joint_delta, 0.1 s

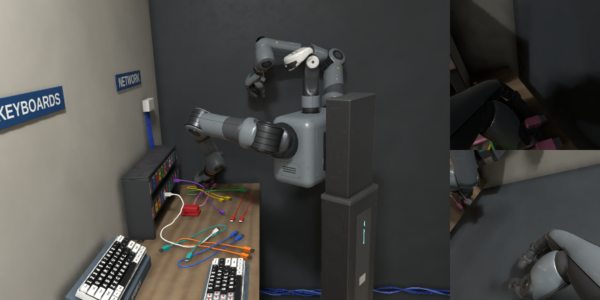R joints 145 75 -97 111 -88 100 -155, 432 -164 460, 9 -66 -74, 97 23 -9, 9, tips 25 28 124, 25 64 124, 6 44 75, -13 40 67. L joints 96 33 -114 79 -130 36 -38, 661 -7 11, 23 -50 -84, -88 -48 5, 9, tips 26 -29 124, 25 -65 124, 6 -43 75, -13 -40 67. Torso joints 605. Base. Camera -760 1256 674, 69 -68 -25, -71 -70 -5

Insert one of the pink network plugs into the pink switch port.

R499499500499500499500501t500500500i501500500m500500500r500500500 L499499500497502499498501t500500500i500501502m500500500r500500500 B500500500
